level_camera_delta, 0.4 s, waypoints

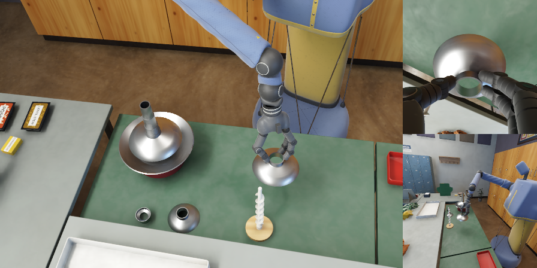R 131 1344 859, 6 94 -33, 95 5 32, 40, tips 0 -35 175, 15 24 176, -15 31 179. Base. Camera 1560, -8 81 58, 100 10 0

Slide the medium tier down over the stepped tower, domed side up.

R379414543501515500485t500525491i500500500m500465486 B500500500
